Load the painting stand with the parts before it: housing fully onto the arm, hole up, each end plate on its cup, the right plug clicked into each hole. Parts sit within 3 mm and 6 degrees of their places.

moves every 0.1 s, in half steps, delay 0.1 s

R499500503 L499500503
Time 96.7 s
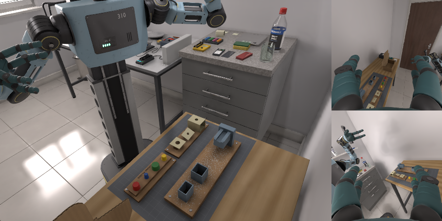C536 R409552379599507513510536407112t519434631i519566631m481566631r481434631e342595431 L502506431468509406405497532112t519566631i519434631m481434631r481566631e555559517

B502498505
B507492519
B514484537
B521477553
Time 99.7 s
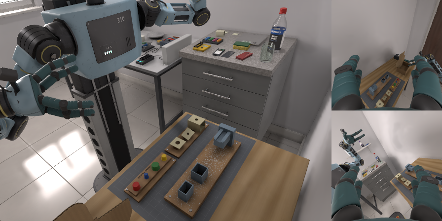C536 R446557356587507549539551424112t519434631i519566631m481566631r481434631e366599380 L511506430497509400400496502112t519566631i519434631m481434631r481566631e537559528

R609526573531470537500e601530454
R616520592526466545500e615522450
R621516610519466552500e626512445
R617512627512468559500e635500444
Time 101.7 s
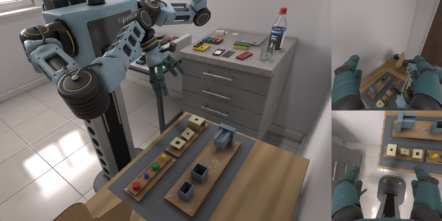C536 R497591413542589484448509415112t519434631i519566631m481566631r481434631e448559353 L512506431497509400400496502112t519566631i519434631m481434631r481566631e537559528

R506508461473520484500e510456501
R503504472482512488500e506468506
R499502484490506492500
R498500494
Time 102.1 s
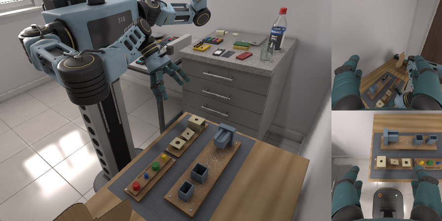C536 R499593406547580463438501421112t519434631i519566631m481566631r481434631e450551354 L512506431497509400400496502112t519566631i519434631m481434631r481566631e537559528

hold
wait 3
R496498500
hold
R493498500
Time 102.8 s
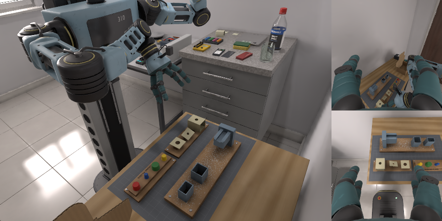C536 R499593405548579462437500422112t519434631i519566631m481566631r481434631e450550354 L512506431497509400400496502112t519566631i519434631m481434631r481566631e537559528

hold
hold
hold
R500502500t500501500i500499500m500499500r500501500
R504512500t500512500i500488500m500488500r500512500e503488501
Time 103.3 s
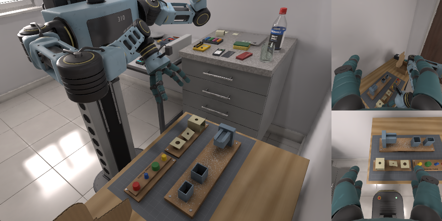C536 R499592405548579462437500422112t519434631i519566631m481566631r481434631e450550353 L512506431497509400400496502112t519566631i519434631m481434631r481566631e537559528

R512526500501500502500e505482504
R521540499t500511500i500489500m500489500r500511500e506490506
R525550498502500503500t500511499i500490499m500490499r500510499
R531558497502500503500t500511500i500489500m500489500r500511500
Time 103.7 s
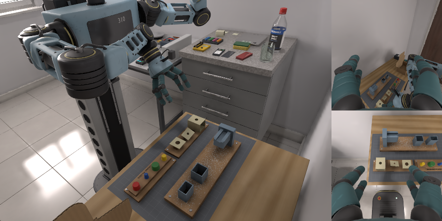C536 R501597405548579462437500422091t519447631i519554632m481554632r481446632e450548354 L512506431497509400400496502112t519566631i519434631m481434631r481566631e537559528

R534566497504500502500t500511500i500489500m500489500r500511500
R534564497504500502500t500512500i500489500m500489500r500512500
R531562499504500502500t500506500i500489500m500489500r500511500
R525552498t500505500i500496500m500496500r500504500
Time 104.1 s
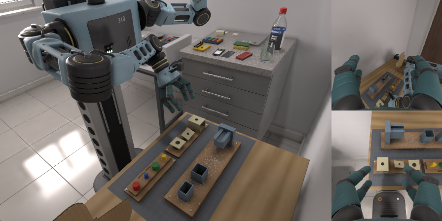C536 R507607405546581463437500422064t519461631i519541631m481541631r481459631e452552356 L512506431497509400400496502112t519566631i519434631m481434631r481566631e537559528

R522544498503500501500t500503500i500496500m500496500r500505500
R518536498t500505499i500494499m500494499r500507499
R514530500503498501500t500517497i500475495m500475495r500525495
Rt500506499i500491499m500491499r500509499
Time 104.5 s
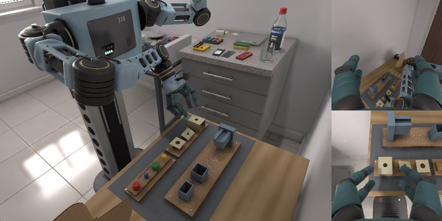C536 R511615405545582464437500422053t519466631i519535631m481535631r481466631e453555357 L512506431497509400400496502112t519566631i519434631m481434631r481566631e537559528

Rt500497501i500503501m500503501r500496501
R497502499500500500500r500488502
R497500499i500509501m500509501
hold
